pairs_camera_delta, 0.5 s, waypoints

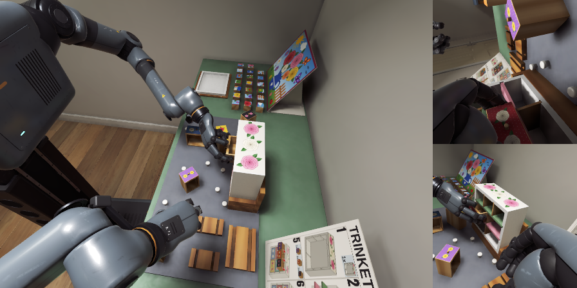R -92 163 484, -20 29 94, 89 -34 30, 19, tips 17 29 123, 25 65 125, 6 65 125, -13 40 67. L 45 13 731, 86 42 29, 16 -76 64, 80, tips 17 0 124, 28 -97 125, 6 -97 125, -14 -43 56. Base. Camera 719, 2 -64 -77

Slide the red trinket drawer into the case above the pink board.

R: position x=+0 y=+0 z=+0 grip=-1 thumb thumb_x=+0 thumb_y=+0 thumb_z=+0 index index_x=+0 index_y=-1 index_z=+0 middle middle_x=+0 middle_y=+0 middle_z=+0 ring ring_x=+0 ring_y=+0 ring_z=+0 | L: position x=+0 y=+0 z=+0 grip=+6 thumb thumb_x=+0 thumb_y=+3 thumb_z=+0 index index_x=+0 index_y=-3 index_z=+0 middle middle_x=+0 middle_y=-3 middle_z=+0 ring ring_x=+0 ring_y=+0 ring_z=+0 | base forward=+0 left=+0 turn_left=+0.0
